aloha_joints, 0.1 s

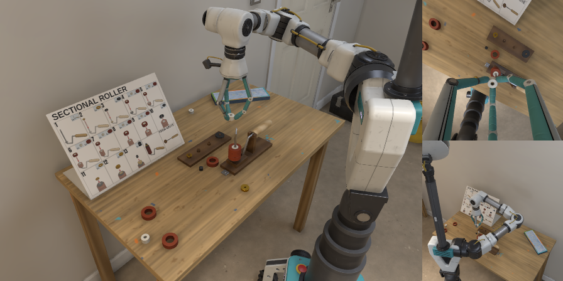R joints 102 47 -79 114 -80 103 4, 428 -131 1006, 1 1 -100, -44 -90 -1, 18, tips 0 -15 198, 13 8 199, -13 8 198. Torso joints 287. Base. Camera 240 731 1555, 23 -77 -59, -96 -29 1
[1.775, 0.822, -1.370, 1.990, -1.389, 1.792, 0.076, 0.10, 0.000, -0.015, 0.198, 0.013, 0.008, 0.199, -0.013, 0.008, 0.198, 0.287, 0.000, 0.000, 0.000]

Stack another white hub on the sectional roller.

[1.780, 0.861, -1.357, 2.031, -1.363, 1.808, 0.082, 0.09, 0.000, 0.006, 0.191, -0.016, -0.010, 0.185, 0.016, -0.009, 0.184, 0.287, 0.000, 0.000, 0.000]
